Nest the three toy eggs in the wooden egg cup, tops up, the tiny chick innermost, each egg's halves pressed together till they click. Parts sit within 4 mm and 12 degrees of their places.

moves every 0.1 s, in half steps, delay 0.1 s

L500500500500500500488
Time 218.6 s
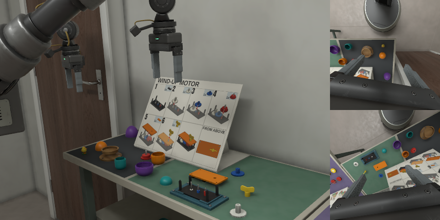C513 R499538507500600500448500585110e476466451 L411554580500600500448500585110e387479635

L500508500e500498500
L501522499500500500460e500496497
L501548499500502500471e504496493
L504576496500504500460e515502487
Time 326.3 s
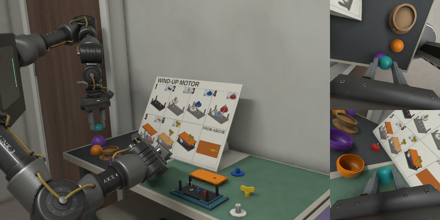C513 R489609528511539591572434520037e438590421 L426596593500600500425500434038e411499645

R506500497519522530500e432560584
R504500496520520528500e437548584
R504502496519518527500e446536578
R503502497511512517500
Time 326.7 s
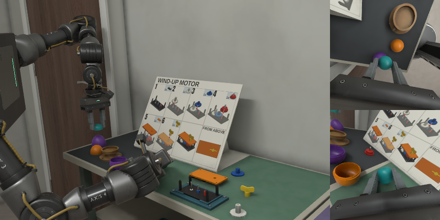C513 R490609527517530594586449501037e425602437 L426596593500600500425500434038e412499645

hold
hold
hold
R497496500491494492500
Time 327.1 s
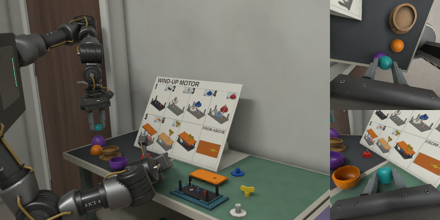C513 R490609527520527594590456493037e421605443 L426596593500600500425500434038e412499645

R494492503481488482500
R494490503477484475500
R493490504477484472500
R494490503479482471500e535480476
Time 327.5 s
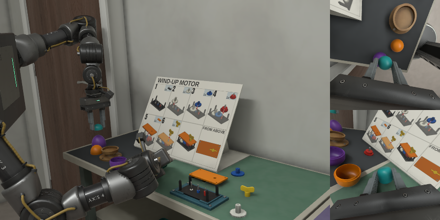C513 R490608527517534592585447504037e424603442 L426596593500600500425500434038e412499645

R493490504480482469500e532480476
R494490503481482468500
R493488504483482466500
R494488503487484465500e520484477
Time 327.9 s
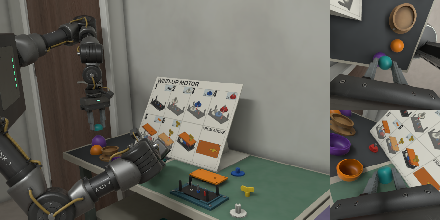C513 R488607528515543589572434520037e430599438 L426596593500600500425500434038e411499645

R494488503488484466500e518484470
R494490503486484469500
R496492501481488473500
R496496501476490476500e530476495
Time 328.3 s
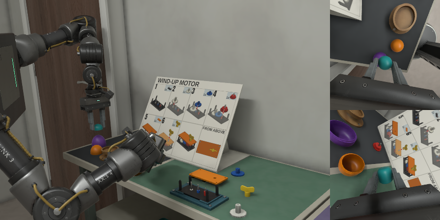C513 R487604528516548586552422534037e434596434 L426596593500600500425500434038e411499645

R494496500470492476500e542464488
R496498499469492475500
R499498499470494473500e544460493
R499496499471494472500e540460491
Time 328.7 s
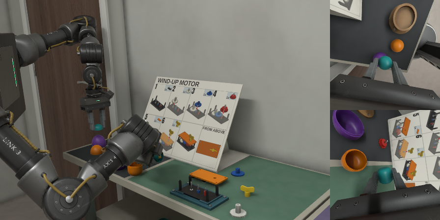C513 R486604529519560578535422551037e441590433 L426596593500600500425500434038e412499645

R497494500474494469500
R496496501477494466500
R496496501480494466500
R497494500483494463500
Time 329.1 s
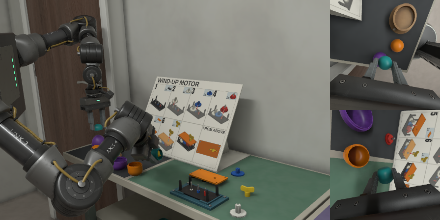C513 R486603529531569565515428568037e447585432 L426596593500600500425500434038e412499645

R497494500487492462500
R496496499491492460500e465534493
R496494499494494460500
R496494496495494459500
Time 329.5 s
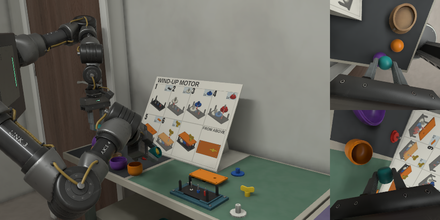C513 R485602529545565561494435575037e444588432 L426596593500600500425500434038e412499645

R497494494498494459500
R497498489497496460500
R497500480493498462500
R497502475488502463500
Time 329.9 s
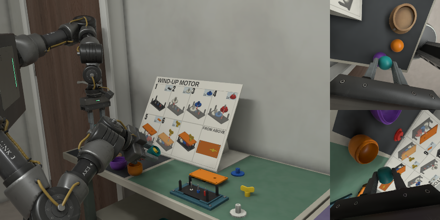C513 R485601528559553561474441577037e432597426 L426596593500600500425500434038e411499645

R497504472483504463500
R500506469480506463500
R501508467480506463500
R503510469481506462500
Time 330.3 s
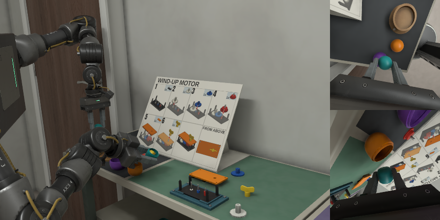C513 R484602523571544555462458582037e422602423 L426596593500600500425500434038e411499645

R503508469480506461500
R501506470480506461500
R500506472481506462500
R500508472483506463500
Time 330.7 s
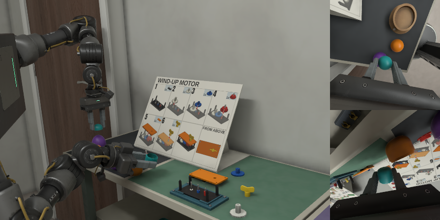C513 R484604517582532548457480588037e412606425 L426596593500600500425500434038e411499645

R498512476483506466500
R497526480488504477500
R497538486
R500536492
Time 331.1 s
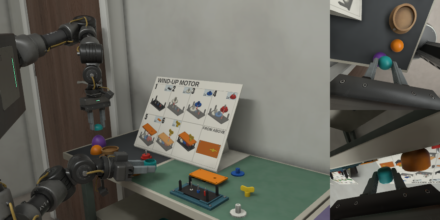C513 R483607512589518542458500591037e406609424 L426596593500600500425500434038e411499645

R500528497
R500516500
hold
hold
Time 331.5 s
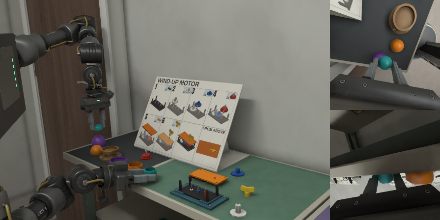C513 R483612511589517542458500591037e404609423 L426596593500600500425500434038e411499645

hold
L507500490
L515500476
L531500452500496500500
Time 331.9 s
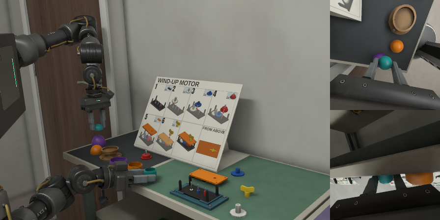C513 R483612511589517542458500591037e404609423 L427596592500600500425500434038e412499645

L545500432500494500500
R500500497 L556502415500492500500e577492419
L561502406499492499500e574494410
L564502403499492499500
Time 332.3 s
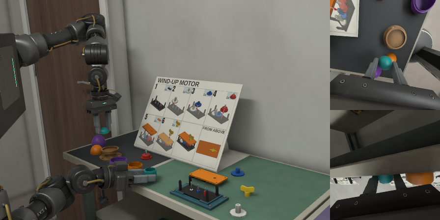C513 R483612511589517542458500591037e404608423 L436597578499600500428500430038e424498633

L563502402499492499500
L563502402500492500500
L563502402500490500500
L564500403499490499500
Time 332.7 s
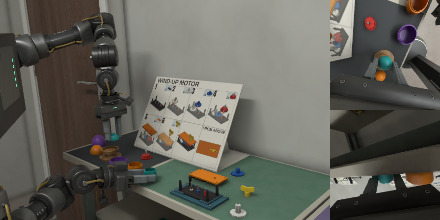C513 R483612511589517542458500591037e404608423 L448597559499600500432499427038e437498614

L563500405500492497500e536506401
L563502405500492497500e530502398
L564502403500492500500
L564502403500492500500
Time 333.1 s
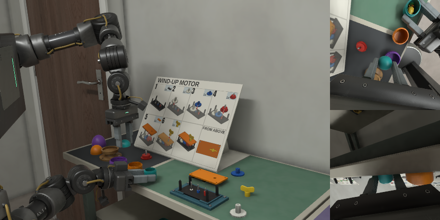C513 R483612511589517542458500591037e404608423 L461597540500600500437500422038e444500594

L564502403499492499500
L557502410499492499500
L550502420499492499500
L538500442
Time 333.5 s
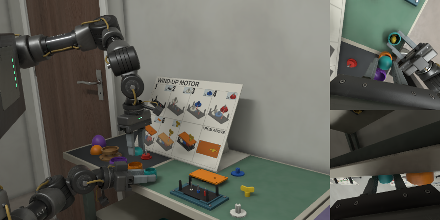C513 R483612511589517542458500591037e404608422 L473598521499600499441499419038e447503573

L527500464500498497500
L513500484
hold
hold
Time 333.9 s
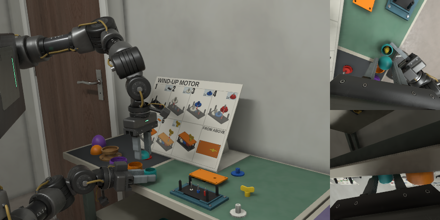C513 R483612511589517542458500591037e404608422 L477598514500600500443500418038e447504563

hold
hold
R500500500500500500514 L493492504
R500500500500500500510 L485484510
L473472519
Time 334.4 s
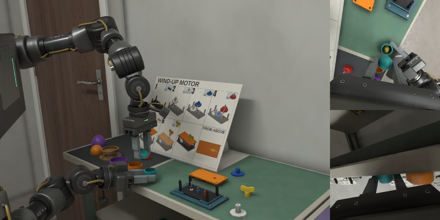C513 R483612511589517542458500591046e404608422 L476597514500600499443500418038e447504563

L465466524
L468470522
R499498501500498500500 L478478514501498501500
R501498501500486500500 L489488506
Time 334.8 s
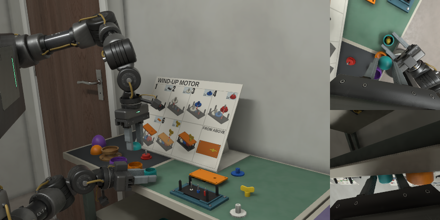C513 R483612511589517542458500591047e404608422 L470591519501600499443500418038e447499570

R501500501500474500500 L496496501
R501500501500466500500
R499500501500464500500
R499500501500462500500e559442429
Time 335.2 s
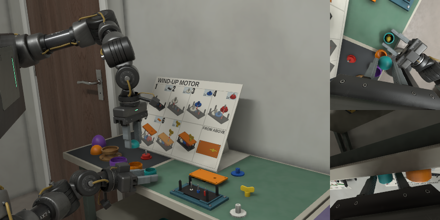C513 R484612511583517554445500584047e410604413 L470590519500600500443500418038e446498571

R497500503500462500500
R499500501500462500500
R499500501500462500500
R497500500499462501500
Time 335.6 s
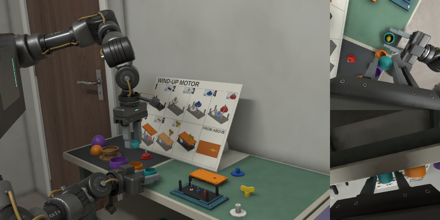C513 R483612512565517575424500565047e420593401 L470590519500600500443500418038e446498571

R497500500499466501500
R497500500500478500500
R499500501500490500500
hold
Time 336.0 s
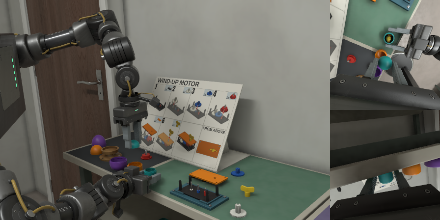C513 R483612512550517585414500551047e427585395 L470590519500600500443500418038e446498571

R500500500500500500483
hold
hold
hold
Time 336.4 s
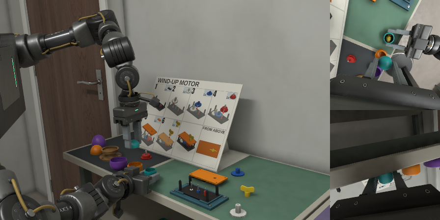C513 R483612512549517585413500550038e427585395 L469590519500600500443500418038e446498571

R500498500
R500488500500504500500
R499478501500508500492
R499476501507516496500
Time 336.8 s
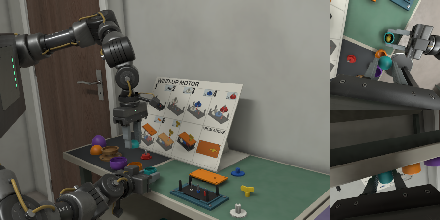C513 R483612512550517585414500551038e427585395 L470590519500600500443500418038e446498571

R500476500513526490500
R501478499515530487500
R501482499511528483500
R501490499488518466500e478526526
